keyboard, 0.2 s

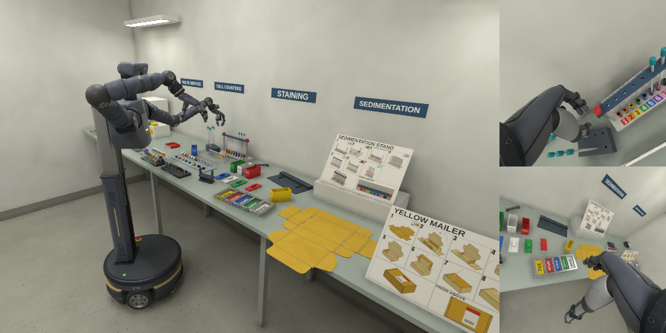R -276 281 1374, 0 100 0, 99 0 14, 96, tips 15 -12 123, 21 106 124, 4 106 125, -13 107 122, -28 104 102. L -237 509 2295, -1 100 0, -75 -1 -66, 22, tips 15 -28 124, 24 -65 125, 6 -66 126, -9 -40 66, -22 -39 59. Base. Camera 777, 1 36 93, 100 -2 0

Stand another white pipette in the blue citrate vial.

L> a37 f5 w21 q1 l1
